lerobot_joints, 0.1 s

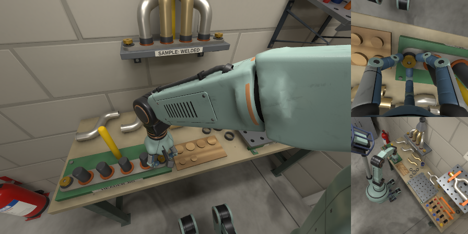R joints -31 -3 115 -8 57 -36, 349 183 806, 0 0 -100, 32 95 0, 31, tips 0 -24 147, 21 12 147, -19 11 146. Torso joints 9. Base. Head -14 45. Camera 103 190 1259, 69 -18 -70, -25 -97 0
{"j1.pos": -31.2, "j2.pos": -3.3, "j3.pos": 114.7, "j4.pos": -8.3, "j5.pos": 56.8, "j6.pos": -36.4, "grip.pos": 21, "thumb_x.pos": 0.0, "thumb_y.pos": -23.9, "thumb_z.pos": 146.8, "index_x.pos": 20.7, "index_y.pos": 12.0, "index_z.pos": 146.5, "middle_x.pos": -19.0, "middle_y.pos": 10.8, "middle_z.pos": 145.8, "t1.pos": 9.3, "forward.pos": 0.0, "left.pos": 0.0, "turn_left.pos": 0.0, "pan.pos": -14.4, "tilt.pos": 44.6}

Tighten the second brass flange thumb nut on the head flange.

{"j1.pos": -31.4, "j2.pos": -3.5, "j3.pos": 114.9, "j4.pos": -8.7, "j5.pos": 56.5, "j6.pos": -56.4, "grip.pos": 28, "thumb_x.pos": 0.0, "thumb_y.pos": -28.4, "thumb_z.pos": 145.9, "index_x.pos": 23.7, "index_y.pos": 14.0, "index_z.pos": 146.5, "middle_x.pos": -24.0, "middle_y.pos": 13.8, "middle_z.pos": 146.0, "t1.pos": 9.3, "forward.pos": 0.0, "left.pos": -0.1, "turn_left.pos": 0.0, "pan.pos": -14.4, "tilt.pos": 44.6}
